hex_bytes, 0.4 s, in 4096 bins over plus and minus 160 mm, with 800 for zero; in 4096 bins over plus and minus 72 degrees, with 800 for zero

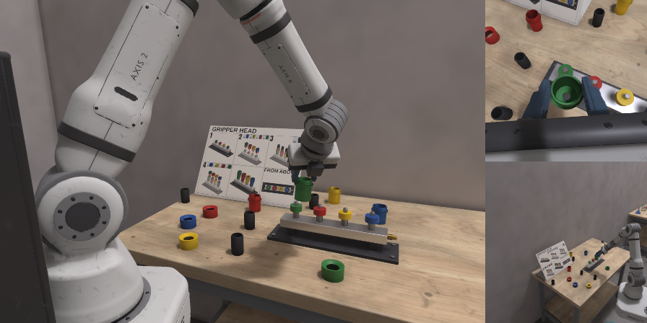R 153 231 799, -5 71 70, 100 -1 8, 40. Camera 432, 0 23 97, 100 2 0

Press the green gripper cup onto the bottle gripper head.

8F67F79AF800800800B7B
